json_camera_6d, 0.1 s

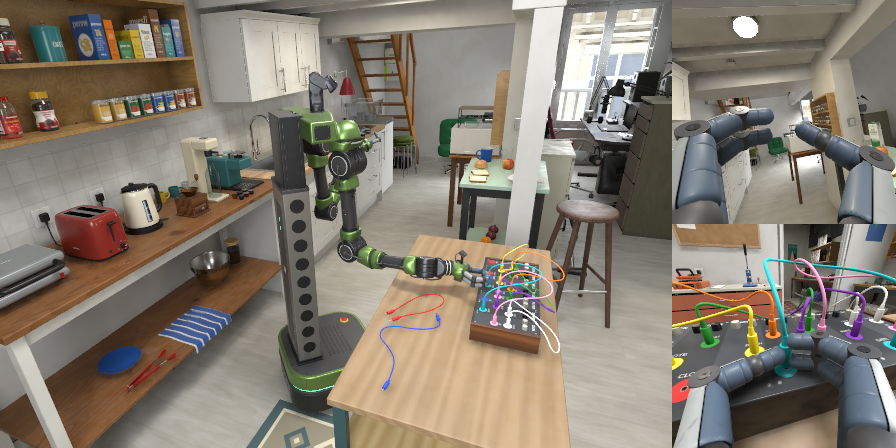R 562 205 1468, 78 26 -57, -63 25 -74, 1, tips 0 -7 125, 12 11 130, -12 11 130. L 214 -537 2331, 46 -77 45, 88 33 -33, 21, tips 0 20 130, 12 -18 131, -12 -18 131. Base. Camera 877, -5 -92 -39
{"right": {"position": [0.562, 0.205, 1.468], "rotation": [0.045, -0.932, -0.361, -0.628, 0.254, -0.735], "gripper": 0.001, "thumb": [0.000, -0.007, 0.125], "index": [0.012, 0.011, 0.130], "middle": [-0.012, 0.011, 0.130]}, "left": {"position": [0.214, -0.537, 2.331], "rotation": [-0.106, -0.549, -0.829, 0.883, 0.332, -0.333], "gripper": 0.021, "thumb": [0.000, 0.020, 0.130], "index": [0.012, -0.018, 0.131], "middle": [-0.012, -0.018, 0.131]}, "base": [0.000, 0.000, 0.000]}

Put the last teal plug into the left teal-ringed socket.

{"right": {"position": [0.563, 0.213, 1.470], "rotation": [0.045, -0.931, -0.363, -0.628, 0.256, -0.735], "gripper": 0.000, "thumb": [0.000, 0.010, 0.112], "index": [0.012, -0.007, 0.119], "middle": [-0.012, -0.008, 0.118]}, "left": {"position": [0.215, -0.537, 2.331], "rotation": [-0.105, -0.549, -0.829, 0.883, 0.333, -0.332], "gripper": 0.021, "thumb": [0.000, 0.020, 0.130], "index": [0.012, -0.018, 0.131], "middle": [-0.012, -0.019, 0.131]}, "base": [0.000, 0.000, 0.000]}
